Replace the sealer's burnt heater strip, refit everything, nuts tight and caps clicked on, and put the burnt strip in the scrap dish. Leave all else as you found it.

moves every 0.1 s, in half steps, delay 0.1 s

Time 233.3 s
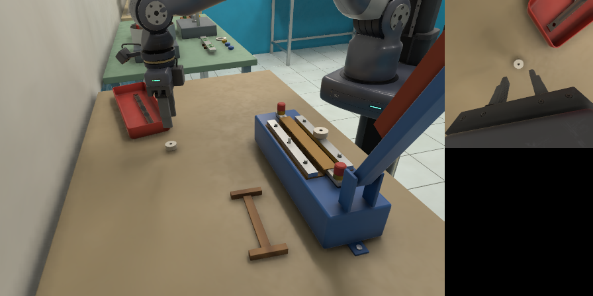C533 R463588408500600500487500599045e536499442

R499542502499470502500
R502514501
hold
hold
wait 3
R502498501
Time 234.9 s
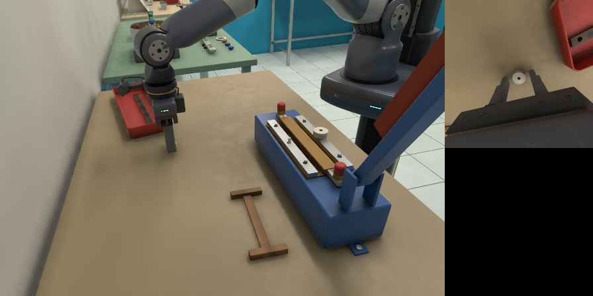C533 R463600408500600500478500598045e533505441

hold
R501498503500500500460
R501498503500500500460
R501498503500500500460
R502498501500500500467
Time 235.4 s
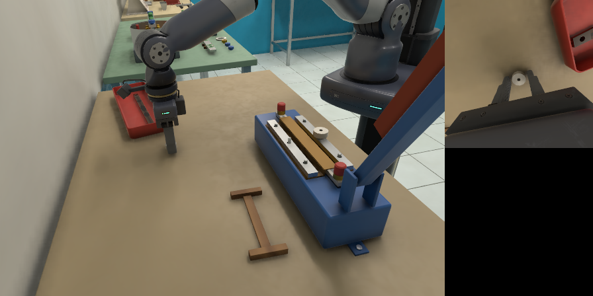C533 R464600408500600500478500598028e533505441

hold
hold
R502492501
R501464503
R502432501500492500500
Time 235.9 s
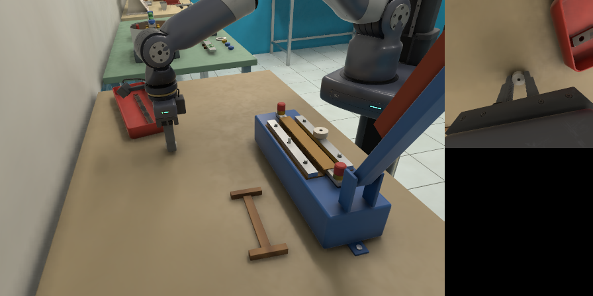C533 R464597408500600500478500598025e534503441

R503414499500452500500
R510410497500408500500
R524414492500388500500
R540424483500384500500
R559446472500384500500
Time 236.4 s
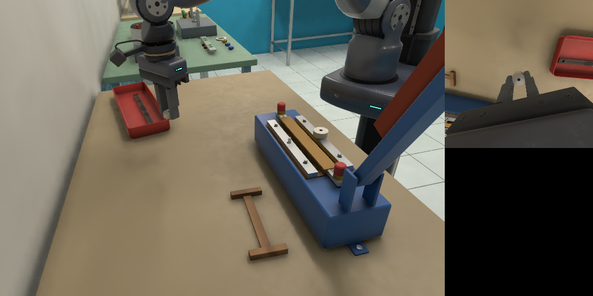C533 R468575406500600500415500553025e541491442

R574464465500382500500
R581484463500386500500
R584494462500384500500
R584498462500384500500
R586498463500384500500
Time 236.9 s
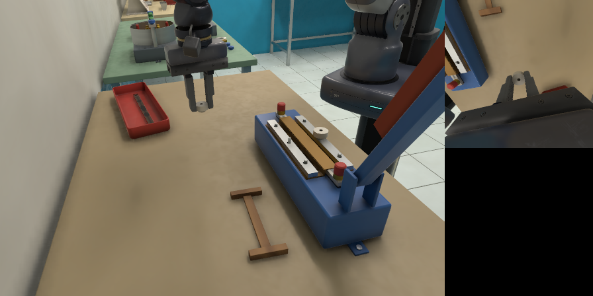C533 R489570395500600500414500448025e554479439

R586498463500384500500
R584498462498386499500
R582498461498390499500
R582498461500392500500
R584498462500390500500
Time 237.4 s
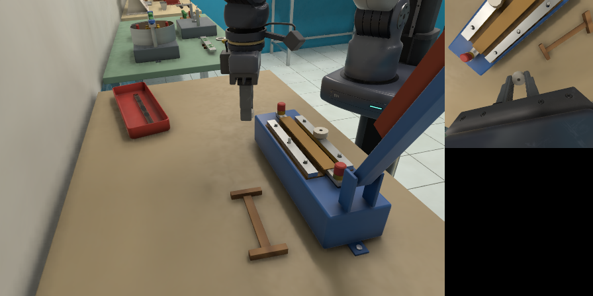C533 R512570384499600500505500400025e567473436

R580502465501396498500
R565514472499424497500
R545528480498458499500
R522520491500482500500
R507506498500494500500
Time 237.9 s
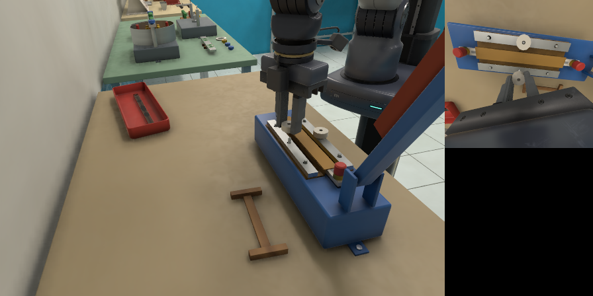C533 R527574376500600500560501420025e573472433

hold
hold
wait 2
R499498504
hold
hold
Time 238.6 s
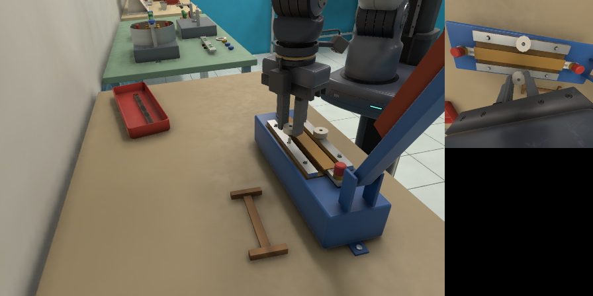C533 R527574376500600500561500421025e573472433

hold
R501506503
R501512503
R499514502
R499512502
R501512503
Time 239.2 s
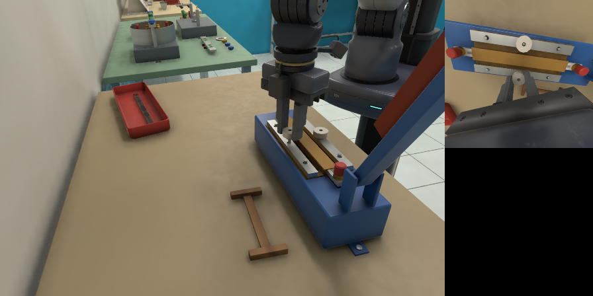C533 R527577376500600500561500421025e572472432

R501514503
R499510502
hold
hold
R499502502500550500500
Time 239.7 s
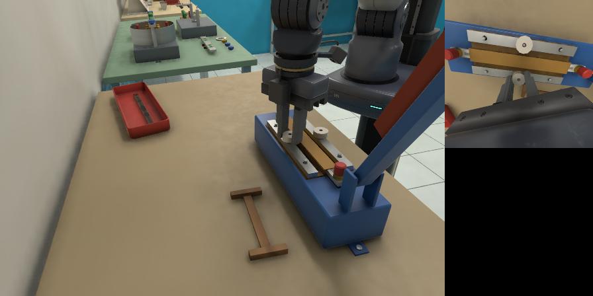C533 R527579376500600500561500421025e571473431

R499502502500600500500
R499502502500618500500
R499502502500620500500
R499502502500618500500
R499502502500620500500
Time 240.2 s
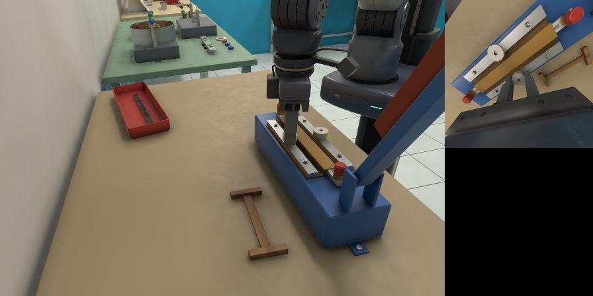C533 R527579376500600500463500407025e571473431

R499502502500618500500
R499502502500618500500
R499500502500618500500
R500500500500620500500
R500500500500620500500
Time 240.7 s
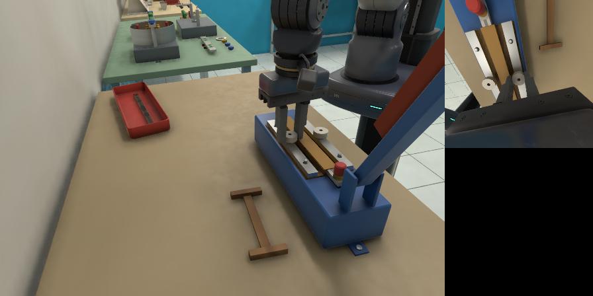C533 R527579377500600500400500492025e571473431

R498500499500620500500
R497500501500620500500
R497500501500618500500
R497500501500618500500
R497500501500618500500
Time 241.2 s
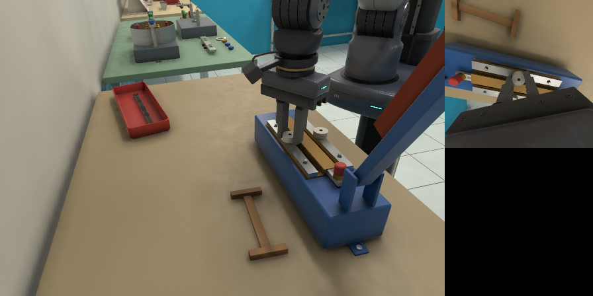C533 R528579377500600500449500586025e572473431

R497500501501620498500
R497500501501620498500
R497500501500620500500
R497500501500620500500
R497500501500618500500
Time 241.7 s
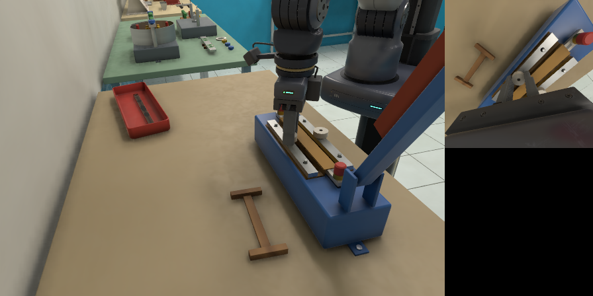C533 R528579376500600500555500583025e571473431

R497500501500618500500
R497500501500618500500
R497500503500620500500
R499500504500618500500
R499500504501612498500
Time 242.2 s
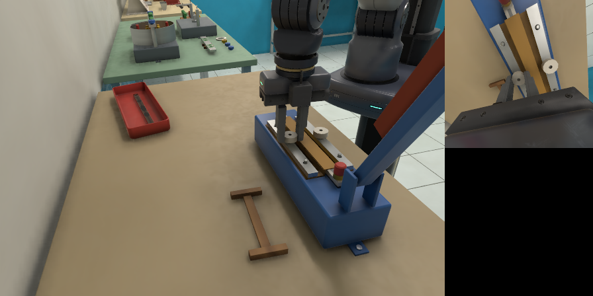C533 R527579376500600500599500488025e571473431

R499500502501570498500
R499500502500524500500
hold
hold
R499500502500500500510
R499500502500500500509
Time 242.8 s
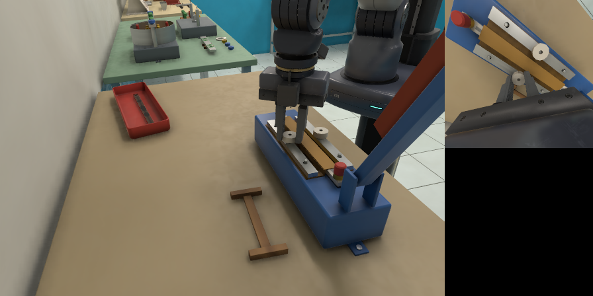C533 R527579376500600500591500458028e571473431

hold
hold
R501498503500492500500
R499498502500452500500
R499498502500410500500
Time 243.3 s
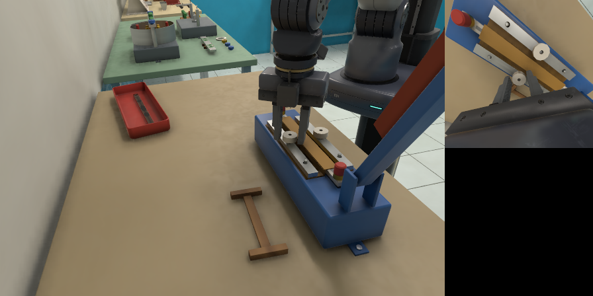C533 R527579376500600500593500465034e571473431

R501498503500392500500
R501498503500388500500
R501498503500386500500
R499500502500386500500
R499500502500388500500
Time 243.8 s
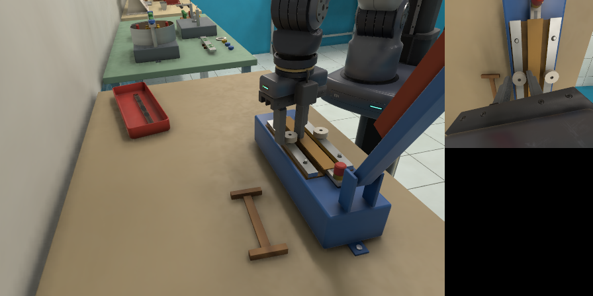C533 R527579376500600500579500562034e571473431

R501498503500388500500
R501498503498388499500
R501498503499386497500
R499498502500386500500
R499498502500388500500
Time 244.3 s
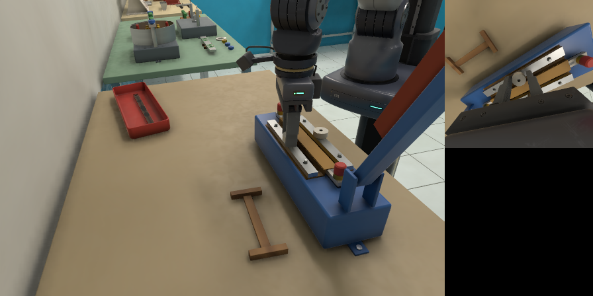C533 R527579376500600500484500599034e571473431

R501498503500388500500
R501500503500388500500
R502498501500388500500
R500498500500388500500
R499498502498388499500
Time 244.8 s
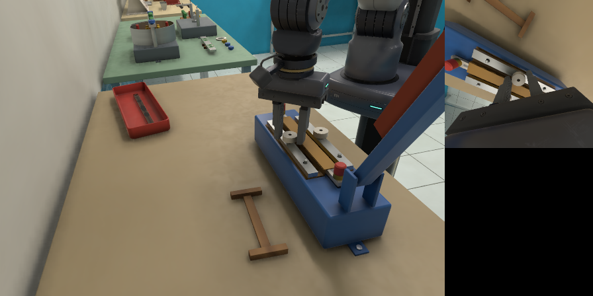C533 R527579376500600500406500533034e571473431

R501500503498388499500
R501498503500388500500
R499498502499386502500
R499498502500386500500
R501498503500396500500
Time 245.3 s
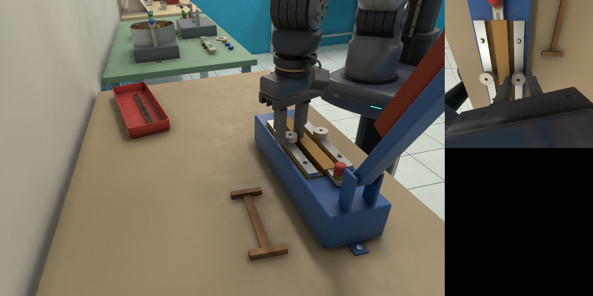C533 R527579376500600500426500433034e571473431

R501500503500434500500
hold
hold
R499498502498500499500
hold
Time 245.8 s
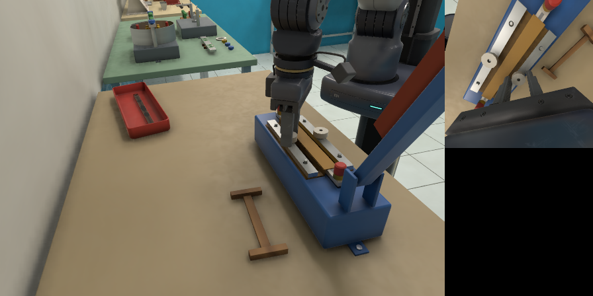C533 R527579376500600501458501409034e571473431

hold
R501498503500500500466
hold
hold
hold
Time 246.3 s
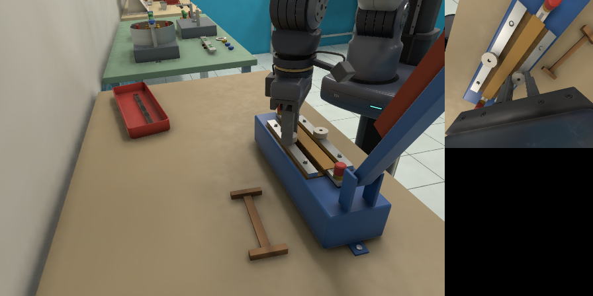C533 R527579377500600500458500409025e571473431

R500498500500508500500
R500498500500548500500
R500498500500590500500
R500498500500610500500
R500498500502616501500
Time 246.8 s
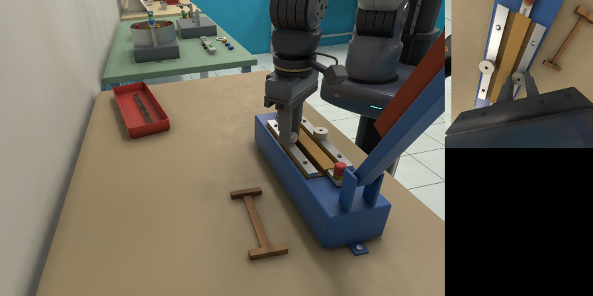C533 R527579377500600500416500446025e571473431

R500498500502614501500
R500498500500612500500
R498500499500616500500
R498500499500616500500
R498500499500614500500
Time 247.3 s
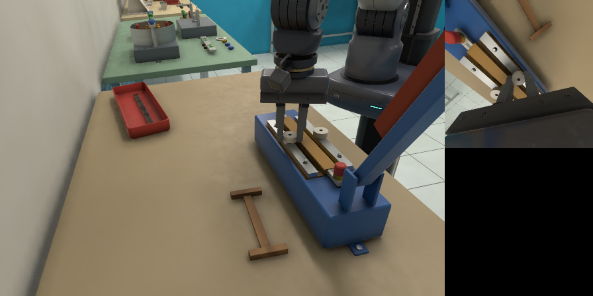C533 R528579377500600500408500538025e571473431

R498500499500612500500
R498500499502614501500
R497500501500614500500
R497500501500614500500
R497500501500616500500
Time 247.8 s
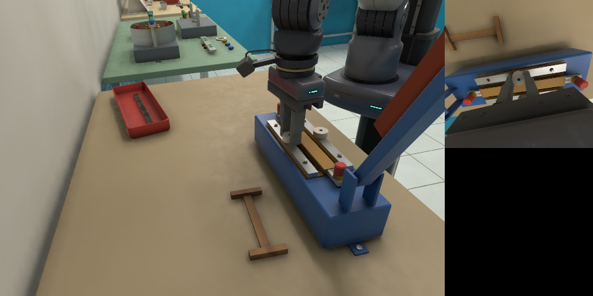C533 R528579376500600500499500600025e571473431

R497500501500616500500
R497500501500614500500
R497500503500614500500
R497500503500614500500
R497500503501614498500
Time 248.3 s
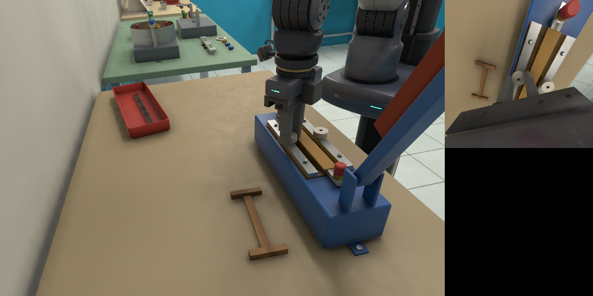C533 R528579376500600500582500557025e571473431

R497500503501614498500
R499500504500614500500
R499500504500606500500
R499500504501568498500
R499500504501524498500
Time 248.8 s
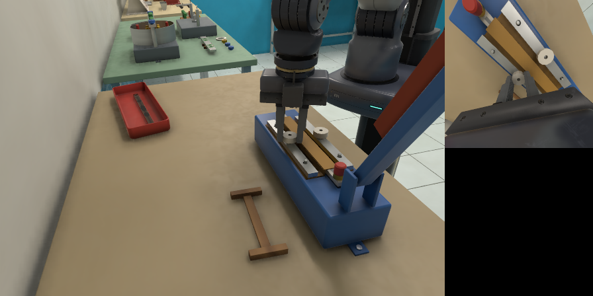C533 R527579376500600500593500462025e571473431

hold
hold
R499500504500500500510
R499500504500500500509
hold
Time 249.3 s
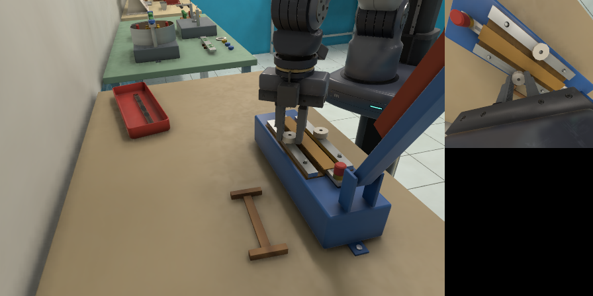C533 R527580376500600500591500458033e571473431

hold
R501498503500492500500
R501498503500452500500
R501498503500410500500
R502498501500392500500
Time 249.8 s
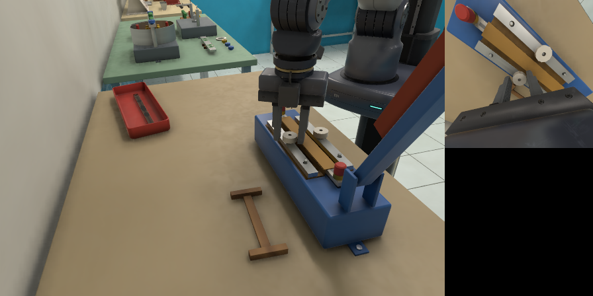C533 R527580377500600500598500482034e571473431

R500498500500388500500
R499498502500388500500
R501498503500388500500
R501498503500388500500
R501500503500386500500
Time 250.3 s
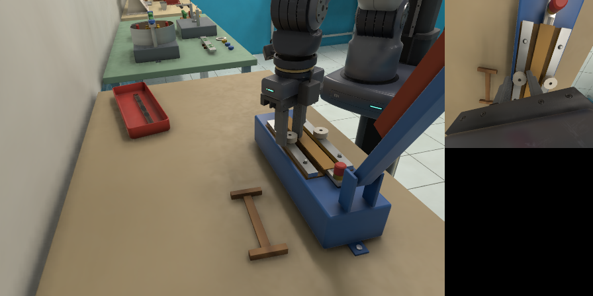C533 R527579376500600500564500577034e571473431

R499500502500388500500
R499498502500388500500
R501498503501386498500
R501498503501386498500
R499498502498386499500
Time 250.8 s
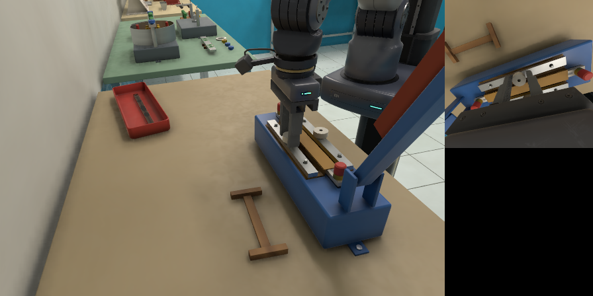C533 R527579376500600501463499593034e571473431

R499498502498388499500
R501498503500388500500
R501500503500388500500
R501500503500386500500
R499498502500386500500
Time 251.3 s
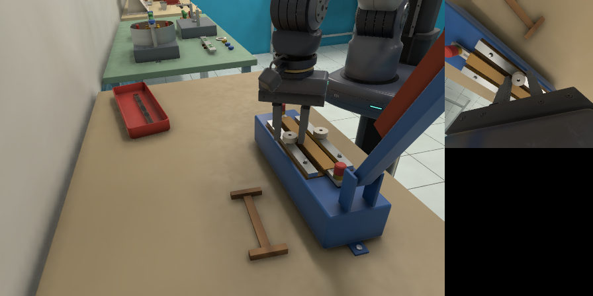C533 R527580376500600500401500512034e571473431

R500498500498388499500
R501498503498386499500
R501498503500386500500
R499498502499396502500
R499500502500436500500
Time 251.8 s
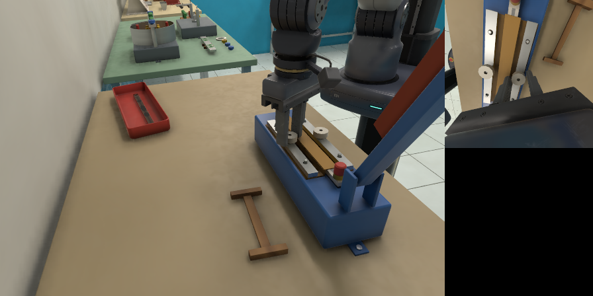C533 R527579376500600500441500419034e571473431

R501498503500476500500
hold
hold
R501498503500502500466
hold
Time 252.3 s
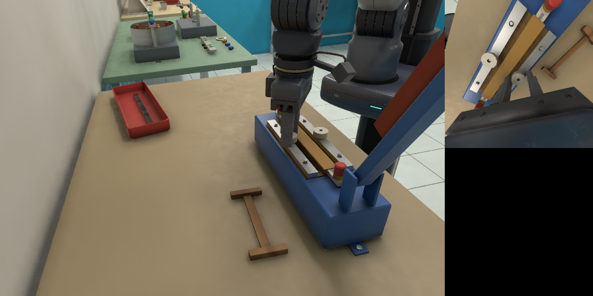C533 R527579376500600500458500409034e571473431

hold
hold
R499500502498508499500
R499500502500548500500
R499500502500590500500
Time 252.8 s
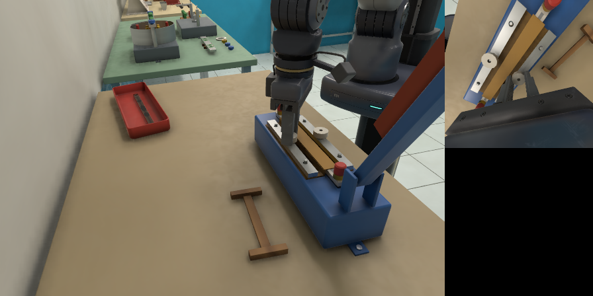C533 R527579377500600500444500417025e571473431

R500500500500610500500
R500500500500612500500
R500500500500612500500
R500500500500614500500
R498500499502612501500
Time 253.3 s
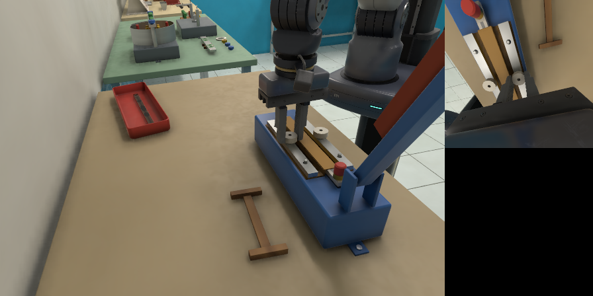C533 R527579377500600500400500496025e571473431

R498500499502614501500
R497500501500614500500
R497500501500612500500
R497500501500612500500
R497500501500614500500
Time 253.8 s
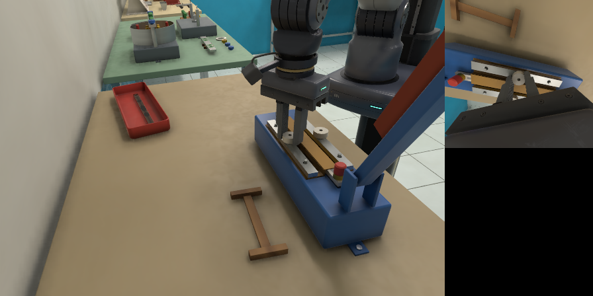C533 R528579377500600500449500586025e571473431

R497500501500612500500
R497500501502614501500
R497500501502614501500
R497500501500612500500
R497500501500614500500
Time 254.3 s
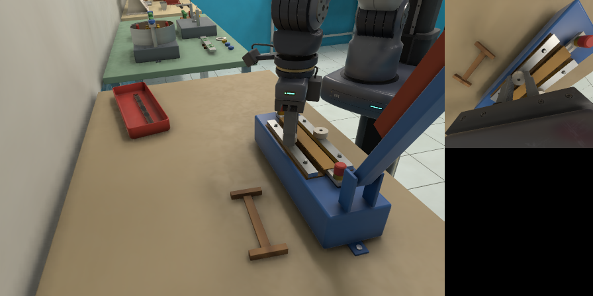C533 R528579376500600500551500586025e571473431

R497500503502614501500
R497500503502614501500
R497500503501614498500
R499500504501612498500
R499500504500604500500
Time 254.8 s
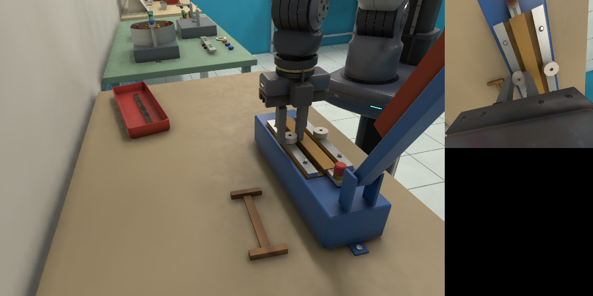C533 R527579376500600500600500496025e571473431

R499500502500566500500
R499500502501524498500
hold
hold
R499500504500500500510
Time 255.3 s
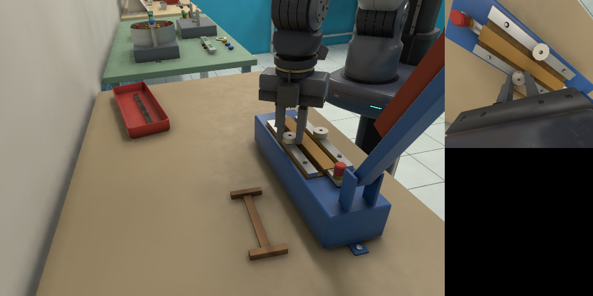C533 R527580376500600500591500458025e571473431

R499500504500500500509
hold
hold
R502498501500492500500
R502498501500452500500
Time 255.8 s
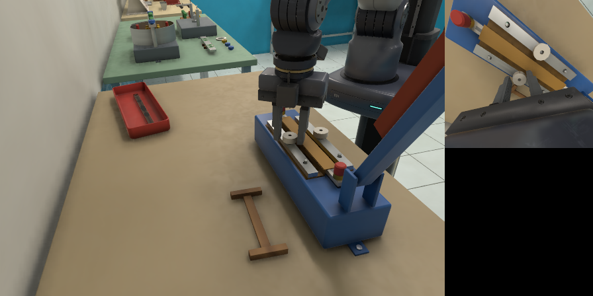C533 R527580377500600500591500458034e571473431

R499498502500410500500
R499498502500390500500
R501500503500388500500
R501500503500388500500
R501498503500388500500
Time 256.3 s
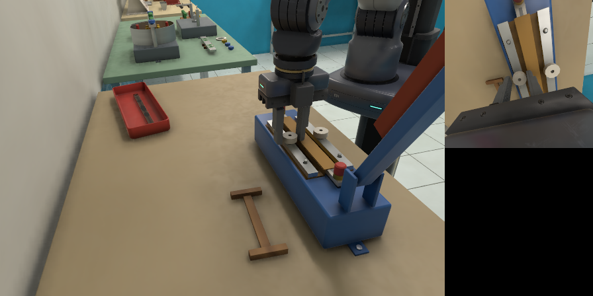C533 R527580376500600500590500543034e571473431

R499498502500386500500
R499498502500386500500
R501498503500386500500
R501498503498388499500
R501498503501386498500
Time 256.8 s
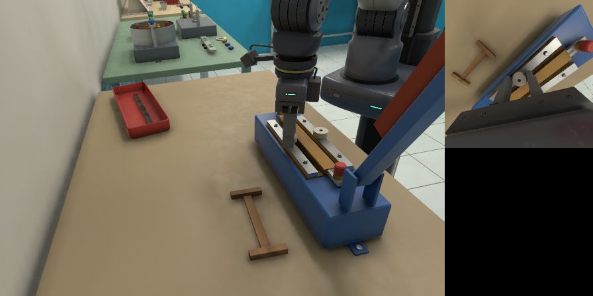C533 R527580376500600500505500600034e571473431

R499498502500388500500
R500500500500386500500
R501498503500388500500
R501498503500386500500
R501498503498388499500
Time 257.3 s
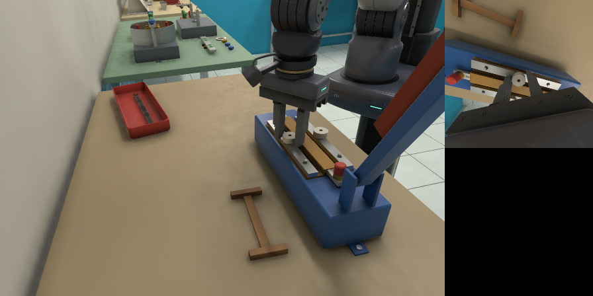C533 R527580376500600500415500552034e571473431

R499500502500388500500
R499498502500388500500
R501498503500388500500
R501498503500386500500
R501498503500386500500
